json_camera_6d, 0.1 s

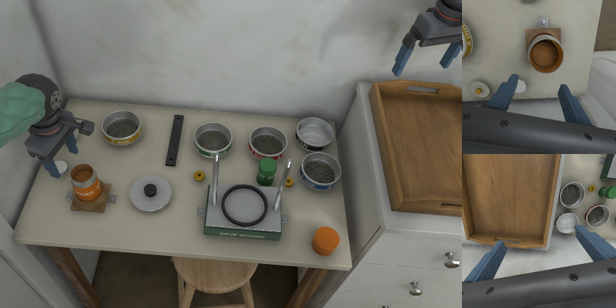R 410 -191 879, -6 60 80, -96 18 -22, 110. L -388 16 950, -6 60 79, -33 74 -59, 64. Base. Camera 1709, 7 -60 -80
{"right": {"position": [0.410, -0.191, 0.879], "rotation": [0.276, 0.778, -0.564, -0.959, 0.184, -0.216], "gripper": 0.110}, "left": {"position": [-0.388, 0.016, 0.950], "rotation": [0.943, 0.296, -0.151, -0.327, 0.740, -0.588], "gripper": 0.064}, "base": [0.000, 0.000, 0.000]}

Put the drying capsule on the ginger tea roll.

{"right": {"position": [0.410, -0.190, 0.880], "rotation": [0.276, 0.779, -0.564, -0.959, 0.183, -0.217], "gripper": 0.110}, "left": {"position": [-0.413, 0.012, 0.974], "rotation": [0.981, 0.185, -0.059, -0.183, 0.778, -0.602], "gripper": 0.064}, "base": [0.000, 0.000, 0.000]}
